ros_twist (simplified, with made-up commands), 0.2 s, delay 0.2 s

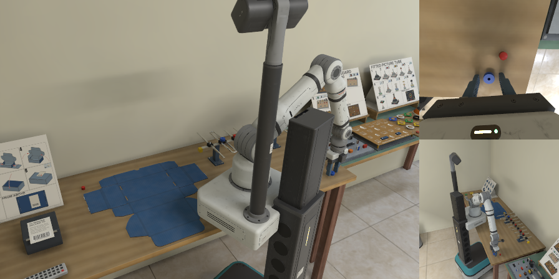R -65 -512 16, 1 0 -100, -23 -97 0, 44. Base. Camera -576 969 1003, 57 -65 -49, -74 -67 2

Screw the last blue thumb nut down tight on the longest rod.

twist: {linear: {x: 0.000, y: 0.000, z: 0.000}, angular: {x: 0.00, y: 0.00, z: 0.00}}
gripper: {position: 0.014}
cmd_vel: {linear: {x: 0.000, y: 0.000}, angular: {z: 0.00}}
